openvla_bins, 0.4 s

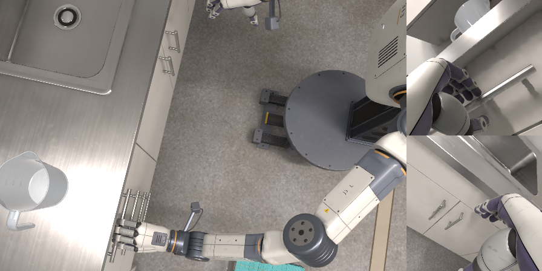R 78 -304 965, 0 18 98, -98 -20 4, 96, tips 15 -12 123, 21 106 124, 4 106 125, -13 107 122, -28 104 102. L -224 241 1018, -89 -12 45, 41 25 88, 30, tips 15 -23 124, 21 -67 126, 4 -69 125, -12 -69 122, -28 -71 109. Base. Camera 1849, 0 -18 -98

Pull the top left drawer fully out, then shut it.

128 128 128 128 128 128 255 128 128 128 128 128 128 128 128 128 128 128 128 128 128 128 123 127 130 128 128 128 43 128 124 128 128 134 128 128 133 128 128 133 128 128 133 128 128 128 128
